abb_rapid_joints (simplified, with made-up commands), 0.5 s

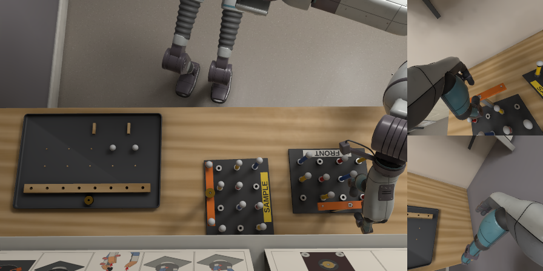R joints 118 64 -42 100 -113 103 -146, 734 -474 316, 0 0 -100, 98 -20 0, 119, tips 21 -14 152, 30 130 154, 6 130 155. L joints 140 89 -85 109 72 -81 44, 660 587 184, 1 -2 -100, -92 -39 0, 20, tips 24 -30 134, 25 -86 135, 9 -54 93. Torso joints 291. Camera 854 236 1154, -26 -7 -96, -29 96 0
T_ROB_R: MoveAbsJ [118.3,64.4,-41.9,99.6,-112.7,102.5,-145.8], v10, fine, tool0;
T_ROB_R: g_MoveTo 119.0;
T_ROB_R: Set_thumb [21.3,-13.6,151.9];
T_ROB_R: Set_index [29.9,129.6,153.6];
T_ROB_R: Set_middle [5.7,130.3,154.5];
T_ROB_L: MoveAbsJ [139.9,88.5,-84.6,109.4,72.3,-80.7,43.5], v10, fine, tool0;
T_ROB_L: g_MoveTo 20.1;
T_ROB_L: Set_thumb [24.2,-29.6,133.5];
T_ROB_L: Set_index [25.5,-86.2,135.1];
T_ROB_L: Set_middle [8.5,-54.2,93.0];
Set_torso [290.7];

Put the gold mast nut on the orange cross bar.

T_ROB_R: MoveAbsJ [118.2,64.5,-41.9,99.5,-112.7,102.5,-145.9], v10, fine, tool0;
T_ROB_R: Set_index [30.0,129.5,153.6];
T_ROB_R: Set_middle [5.7,130.2,154.5];
T_ROB_L: MoveAbsJ [139.0,86.4,-83.8,111.0,72.7,-80.7,44.7], v50, fine, tool0;
T_ROB_L: g_MoveTo 19.2;
T_ROB_L: Set_thumb [24.2,-30.6,133.5];
T_ROB_L: Set_index [25.5,-85.2,135.1];
T_ROB_L: Set_middle [8.6,-54.2,93.1];
